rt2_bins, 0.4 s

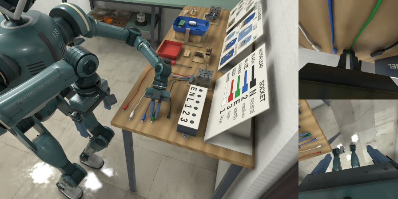R 412 -128 242, 0 0 -100, 0 -100 0, 110. L 488 143 16, 11 -67 -74, 99 16 0, 12. Base. Camera 724 -427 730, -29 64 -71, 90 43 1

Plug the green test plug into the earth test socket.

0 128 128 128 128 128 128 0 128 129 133 134 125 125 255 128 128 128
